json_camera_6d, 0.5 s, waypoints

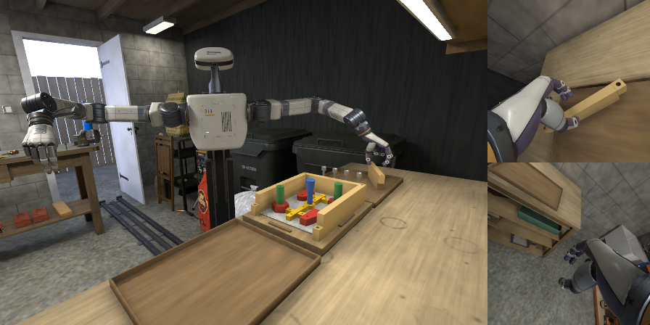R -611 15 771, 3 97 25, 50 20 -84, 38, tips 15 20 125, 24 73 125, 7 73 125, -10 40 66, -22 39 60. L 596 1 1075, 3 97 24, -96 -4 29, 44, tips 14 -18 124, 23 -76 126, 6 -77 125, -10 -40 66, -21 -39 60. Base. Camera 384, -4 -97 -24
{"right": {"position": [-0.611, 0.015, 0.771], "rotation": [0.867, -0.151, 0.475, 0.497, 0.201, -0.844], "gripper": 0.038, "thumb": [0.015, 0.020, 0.125], "index": [0.024, 0.073, 0.125], "middle": [0.007, 0.073, 0.125], "ring": [-0.010, 0.040, 0.066], "little": [-0.022, 0.039, 0.060]}, "left": {"position": [0.596, 0.001, 1.075], "rotation": [-0.287, 0.238, -0.928, -0.957, -0.037, 0.286], "gripper": 0.044, "thumb": [0.014, -0.018, 0.124], "index": [0.023, -0.076, 0.126], "middle": [0.006, -0.077, 0.125], "ring": [-0.010, -0.040, 0.066], "little": [-0.021, -0.039, 0.060]}, "base": [0.000, 0.000, 0.000]}

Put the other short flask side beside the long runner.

{"right": {"position": [-0.611, 0.016, 0.771], "rotation": [0.867, -0.151, 0.475, 0.497, 0.201, -0.844], "gripper": 0.038, "thumb": [0.015, 0.020, 0.125], "index": [0.024, 0.074, 0.125], "middle": [0.007, 0.073, 0.125], "ring": [-0.010, 0.040, 0.066], "little": [-0.021, 0.040, 0.059]}, "left": {"position": [0.594, 0.030, 1.081], "rotation": [-0.287, 0.239, -0.928, -0.957, -0.037, 0.287], "gripper": 0.026, "thumb": [0.015, -0.026, 0.124], "index": [0.023, -0.067, 0.126], "middle": [0.006, -0.067, 0.125], "ring": [-0.010, -0.040, 0.065], "little": [-0.021, -0.039, 0.060]}, "base": [0.000, 0.000, 0.000]}
